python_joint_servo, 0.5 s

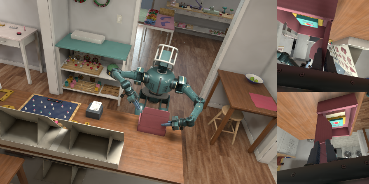R joints 118 39 -99 70 -46 74 -58, 573 -147 221, 20 63 -75, -98 9 -19, 16. L joints 97 29 -96 53 -20 70 -78, 608 71 136, -2 -91 -42, 100 -2 0, 8. Torso joints 242. Base. Camera 1743 -128 1233, -80 -3 -59, -15 98 16
right.servo_j([2.060, 0.684, -1.736, 1.218, -0.800, 1.286, -1.015])
right.gripper.move(0.016)
left.servo_j([1.701, 0.507, -1.679, 0.924, -0.357, 1.229, -1.369])
left.gripper.move(0.008)
torso.move(0.242)
base.move(0.000, 0.000, 0.000)

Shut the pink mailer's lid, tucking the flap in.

right.servo_j([2.364, 0.326, -1.895, 1.133, -1.122, 1.464, -0.794])
right.gripper.move(0.000)
left.servo_j([1.701, 0.505, -1.679, 0.920, -0.356, 1.232, -1.369])
left.gripper.move(0.007)
